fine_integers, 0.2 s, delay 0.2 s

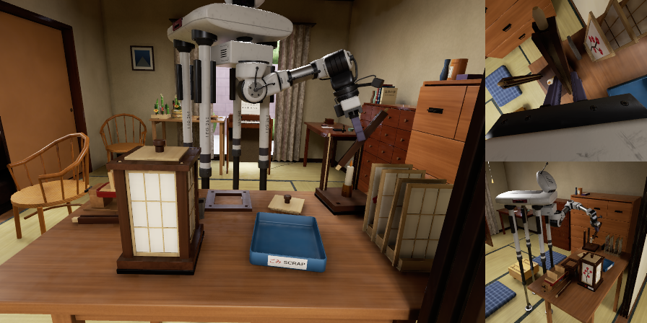R 678 118 258, 28 30 -91, 66 -75 -4, 19. Base. Camera 1163 -580 386, -83 49 -27, 50 86 3
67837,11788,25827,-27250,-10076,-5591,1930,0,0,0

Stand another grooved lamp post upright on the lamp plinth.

68344,13400,24886,-26368,-10785,-6503,145,-30,-25,3
